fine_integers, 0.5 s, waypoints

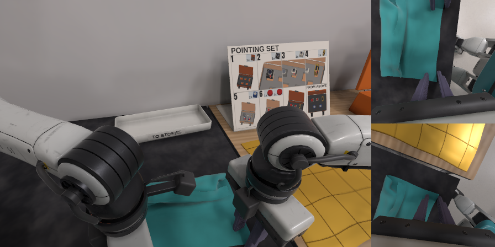R 340 -79 18, 0 0 -100, -83 -56 0, 28. L 266 114 19, 0 0 -100, -83 -56 0, 28. Base. Camera 157 14 418, 80 13 -59, 16 -99 0
33981,-7870,1756,-27698,14771,18,2773,26603,11432,1945,27742,-14708,52,2779,0,0,0

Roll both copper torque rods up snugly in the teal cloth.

34079,-7783,811,-27701,14761,14,2179,26651,11467,1034,27737,-14696,9,2192,-1,3,3
